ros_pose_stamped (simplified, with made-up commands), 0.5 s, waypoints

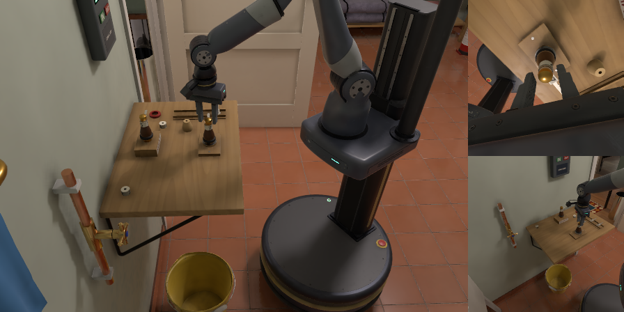R 462 -203 109, -1 0 -100, 61 -79 -1, 35. Base. Camera 950 648 783, -43 -63 -65, -82 57 -1
pose: {position: {x: 0.4621, y: -0.2026, z: 0.1089}, orientation: {x: -0.946, y: -0.324, z: 0.007, w: 0.000}}
gripper: {position: 0.0353}
base: {forward: 0.0000, left: 0.0000, turn_left: 0.000}

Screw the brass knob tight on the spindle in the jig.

pose: {position: {x: 0.4620, y: -0.2025, z: 0.1178}, orientation: {x: -0.946, y: -0.323, z: 0.008, w: 0.000}}
gripper: {position: 0.0443}
base: {forward: 0.0001, left: 0.0001, turn_left: 0.000}
